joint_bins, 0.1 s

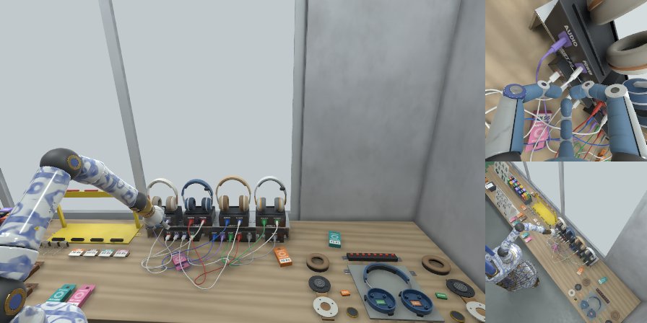R joints -4 50 -16 94 93 10 -28, 706 -77 127, 60 -6 -80, 34 -88 32, 13, tips 0 -16 132, 12 7 131, -12 7 131. Torso joints 589. Base. Camera -289 -551 784, 94 8 -33, 7 -100 -4

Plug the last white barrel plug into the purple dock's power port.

114 116 116 145 151 125 122 37 128 128 128 128 128 128 128 128 128 128 128 128 128
